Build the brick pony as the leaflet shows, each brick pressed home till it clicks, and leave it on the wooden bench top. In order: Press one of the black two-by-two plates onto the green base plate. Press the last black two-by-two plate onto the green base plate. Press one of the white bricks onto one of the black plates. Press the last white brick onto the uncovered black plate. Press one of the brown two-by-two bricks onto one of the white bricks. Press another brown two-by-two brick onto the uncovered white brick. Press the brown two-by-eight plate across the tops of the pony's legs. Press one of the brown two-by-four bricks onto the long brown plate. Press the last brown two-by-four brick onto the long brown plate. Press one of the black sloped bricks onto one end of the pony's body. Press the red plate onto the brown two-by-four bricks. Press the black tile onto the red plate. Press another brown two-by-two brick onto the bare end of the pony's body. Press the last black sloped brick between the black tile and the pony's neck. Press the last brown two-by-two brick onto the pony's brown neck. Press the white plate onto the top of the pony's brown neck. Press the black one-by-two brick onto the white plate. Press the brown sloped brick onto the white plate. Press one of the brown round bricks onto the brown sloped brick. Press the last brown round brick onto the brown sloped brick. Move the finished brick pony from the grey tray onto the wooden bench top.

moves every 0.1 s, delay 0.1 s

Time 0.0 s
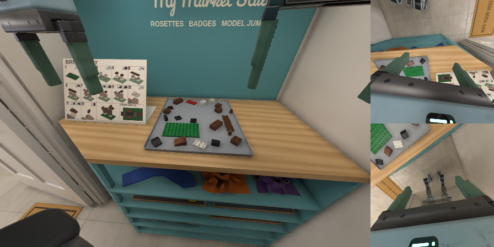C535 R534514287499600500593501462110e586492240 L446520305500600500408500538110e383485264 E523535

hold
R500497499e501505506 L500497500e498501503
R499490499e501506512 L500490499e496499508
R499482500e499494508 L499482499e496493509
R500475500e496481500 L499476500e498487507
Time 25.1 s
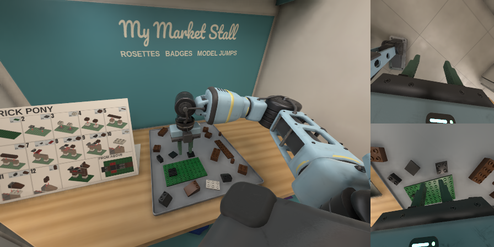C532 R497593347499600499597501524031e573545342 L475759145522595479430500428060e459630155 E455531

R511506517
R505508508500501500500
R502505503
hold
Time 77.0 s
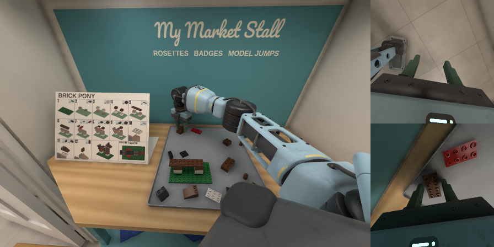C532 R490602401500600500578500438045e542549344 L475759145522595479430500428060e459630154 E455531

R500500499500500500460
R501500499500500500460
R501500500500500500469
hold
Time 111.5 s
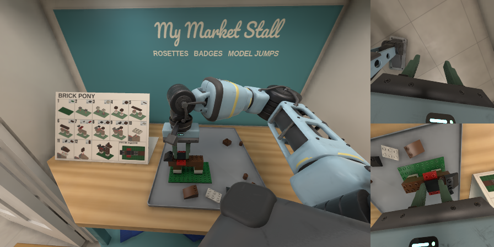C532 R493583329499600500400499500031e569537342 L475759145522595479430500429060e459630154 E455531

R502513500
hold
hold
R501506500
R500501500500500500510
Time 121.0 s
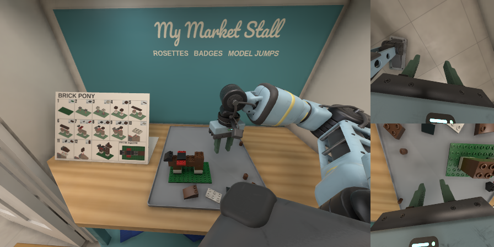C532 R533587341500600500402500481037e607547324 L475759145522595479430500428060e459630154 E455531

R502507501
hold
hold
hold
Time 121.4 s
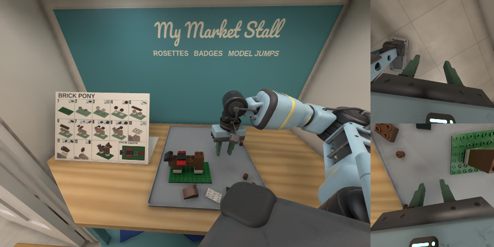C532 R535592341500600500401500489037e609547322 L475759145522595479430500428060e459630154 E455531

B501503497
B502508493
R499500499 B503514488
B504519483
B506524478
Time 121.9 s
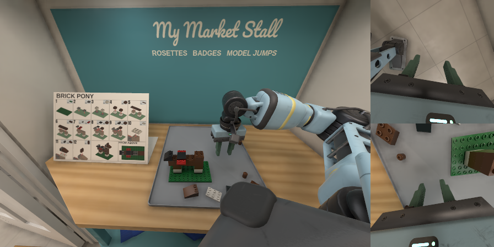C532 R535592341499600500401499489037e609547322 L475759145522595478430500428060e458630154 E455531

B507528475
B508531472
B509534470
B509535468
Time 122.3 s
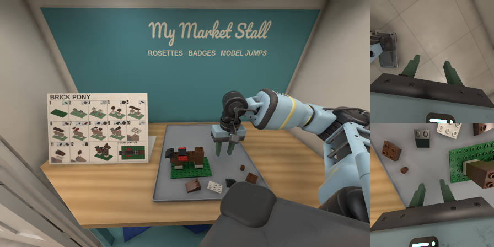C532 R535592341500600500401500489037e609547322 L475759145522595479430500428060e459630154 E455531

B509536467
B509536468
B509535469
B508533470
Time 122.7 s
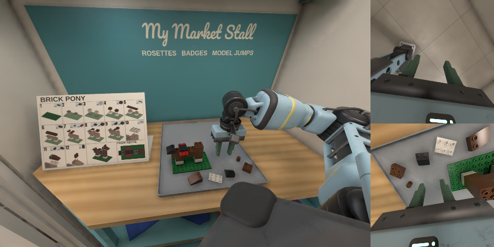C532 R535592341500600500401500489037e609547322 L475759145522595479430500428060e458630154 E455531

B508530473
B507526476
B505522480
B504517484
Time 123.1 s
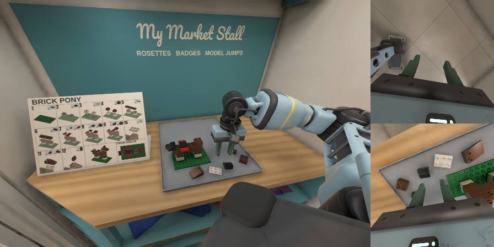C532 R535592341500600500401500489037e609547322 L475759145523595479430501428060e459630154 E455531

B503512489
B502506494
hold
hold
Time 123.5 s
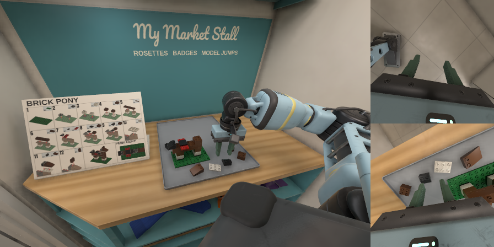C532 R535591341500600500401500489037e610547322 L475759145523595479430501428060e459630154 E455531

hold
hold
R499500500
hold
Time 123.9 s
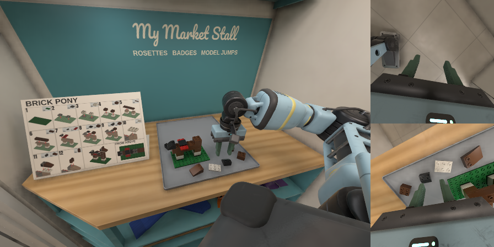C532 R535592341500600500401500489037e609547322 L475759145522595479430500428060e459630154 E455531

hold
hold
R508503498
R514507497
R513509497
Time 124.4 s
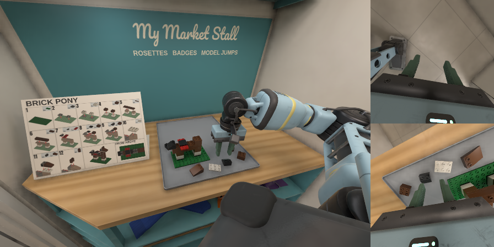C532 R536592341500600500401500489037e610547321 L475759145523595479430500428060e459630154 E455531

R507509499
hold
R500502500
hold
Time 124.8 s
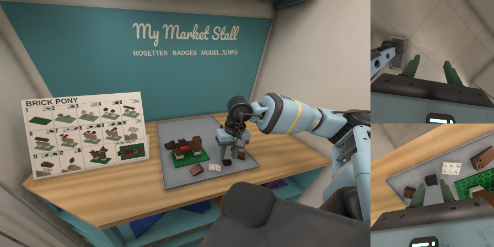C532 R540595340500600500401500489037e613547318 L475759145522595479430500428060e459630154 E455531

hold
hold
R501510501500500499508
R502519501
R502518501
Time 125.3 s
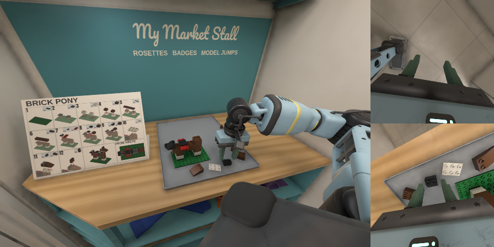C532 R540598341500600500401500489045e613547318 L475759145522595479430500428060e459630154 E455531

R501511500
R501506500
hold
R500500500
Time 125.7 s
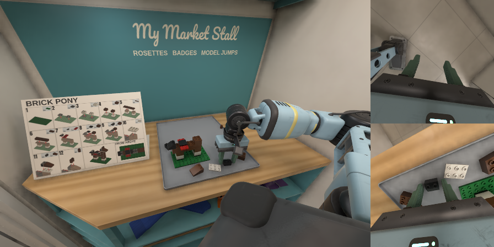C532 R540603341500600500401500489045e613547318 L475759145522595479430500428060e459630154 E455531

R500499500500500500460
R500500500500500500460
R500500500500500500460
R500500500500500500490
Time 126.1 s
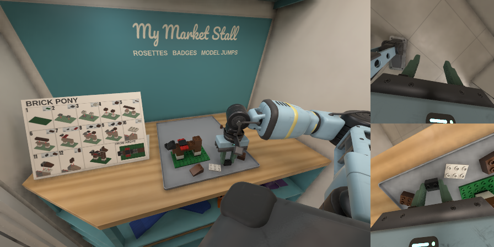C532 R540603341500600500401500489031e614547318 L475759145522595479430500428060e459630154 E455531

R500500500500500500490
R500500500500500500490
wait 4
R497489501500496500500
R491476502500490500500
R479466505500476500500
R468460508499461500500
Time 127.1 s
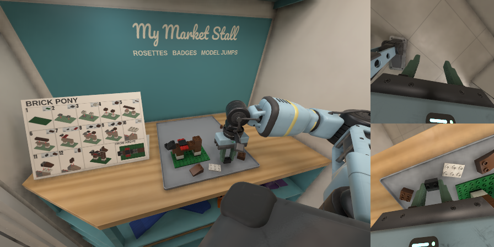C532 R539598341500600500402500483030e612547319 L475759145522595479430500428060e459630154 E455531

R461458510499452500500
R458459510500449500500
R458464510500448500500e454491529
R458468510500447499500e454487524
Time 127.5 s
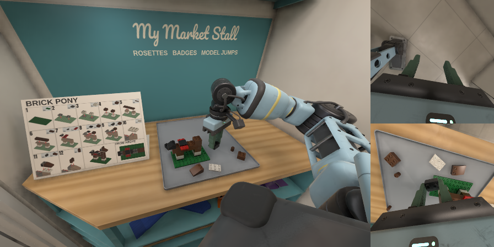C532 R523580345500600500433500426030e596546332 L475759145522595479430500429060e459630154 E455531

R458476510500447500500 Le499500498
R460488510500450500500
R469506508500460500500
R479521505500472500500
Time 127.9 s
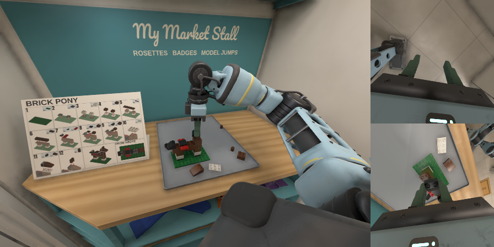C532 R506570349500600500504500400030e577542341 L475759145522595479430500428060e459630154 E455531

R490524502500485500500
R497517501
R500508500
R500503500500500500500
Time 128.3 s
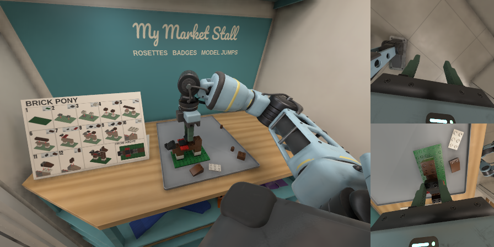C532 R500578350500600500530500405030e573545342 L475759145522595479430500429060e459630154 E455531

R500500500
hold
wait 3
R504500501
R507501502
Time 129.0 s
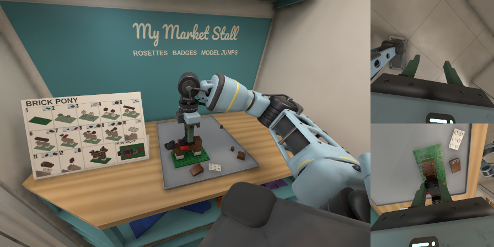C532 R500578350500600500530500405030e573545342 L475759145522595479430500428060e459630154 E455531

R506502502
R502503501
R500505500
R500507500
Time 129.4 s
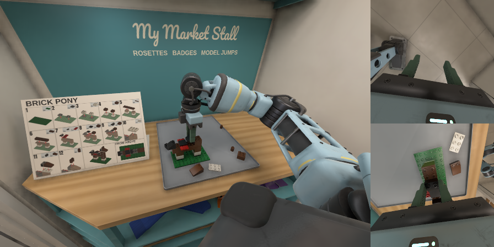C532 R502579351500600500530500405030e575545341 L475759145522595479430500428060e459630154 E455531

R500507500
R500506500
R500507500
R501509500
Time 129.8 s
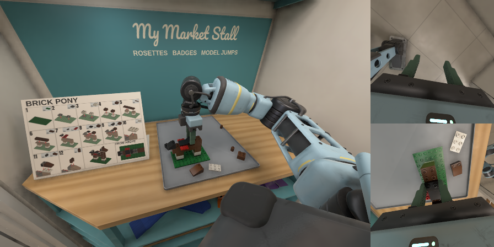C532 R502582351500600500530500405030e576546341 L475759145522595479430500428060e459630154 E455531

R501511500499500499500
R501513500
R501513500
hold
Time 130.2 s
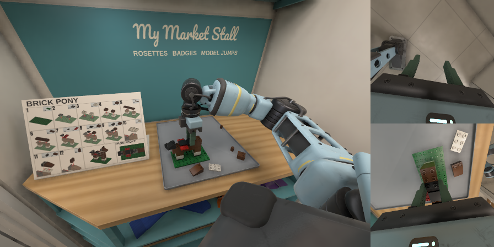C532 R502583351500600501530501405030e576547342 L475759145522595479430500428060e458630155 E455531

hold
R501506500e500498500
R500501500499500499512
R500500500
hold
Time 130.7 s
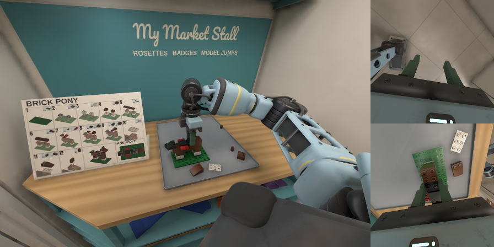C532 R502583351500600500530500405036e576546341 L475759145522595479430500428060e459630154 E455531

hold
hold
hold
R502489500
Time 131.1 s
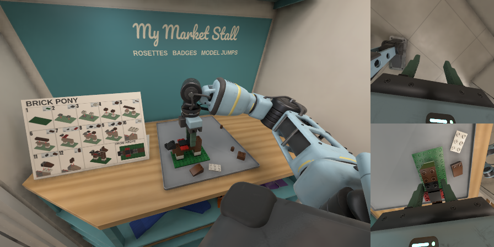C532 R502583351501600500530500405042e576546341 L475759145522595479430500428060e459630154 E455531

R507480499501503500500
R524479499501510500500
R542486499500516500503
R555500498500520501500
